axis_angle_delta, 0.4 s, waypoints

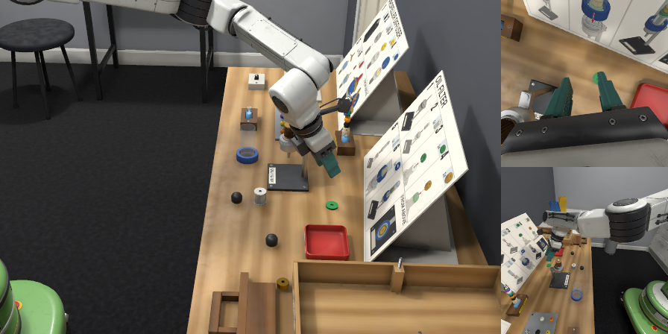R 946 -130 901, 44 13 -89, 30 -96 0, 42. Base. Camera 626 -1234 1652, 11 82 -56, 99 -12 1

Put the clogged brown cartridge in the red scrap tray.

position: -5.9 8.4 10.0; rotation: 0.03 0.04 1.00 6.6
base: 0.0 0.0 0.0
